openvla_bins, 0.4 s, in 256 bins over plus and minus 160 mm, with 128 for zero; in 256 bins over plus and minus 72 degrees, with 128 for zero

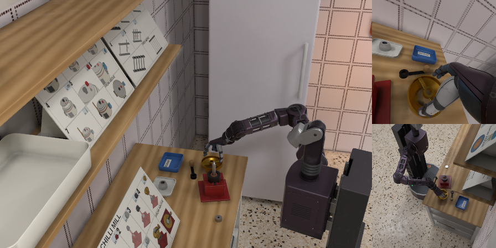R 126 157 2004, -17 93 33, -76 -34 56, 76, tips 12 -6 104, 20 81 105, 5 85 104, -8 34 55, -18 33 50. Base. Camera 1281, -3 -85 -53

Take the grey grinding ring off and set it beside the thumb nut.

126 114 68 121 117 125 224 128 131 129 128 128 128 128 126 129 128 128 128 128 128 128 128 128 128
